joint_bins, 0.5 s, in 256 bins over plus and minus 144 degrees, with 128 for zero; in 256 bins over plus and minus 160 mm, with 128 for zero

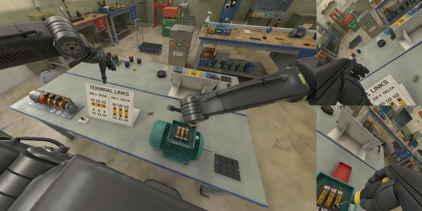R joints 118 13 -121 125 72 -79 129, 420 -35 390, -4 -7 -100, 96 -29 -2, 22, tips 12 28 104, 18 61 105, 4 65 104, -10 59 102, -23 60 92. L joints 8 109 4 125 83 -64 53, 443 370 528, 0 0 -100, -98 -21 0, 81, tips 13 10 103, 18 -89 104, 3 -90 105, -11 -90 102, -24 -88 86. Torso joints 937. Base. Camera 126 27 803, 61 21 -77, 33 -94 0

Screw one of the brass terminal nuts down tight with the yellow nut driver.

128 128 128 128 128 128 128 22 128 128 128 128 128 128 128 128 128 128 128 128 128 128 128 128 128 128 128 128 128 128 255 128 128 128 128 128 128 128 128 128 128 128 128 128 128 128 128 128 128 128
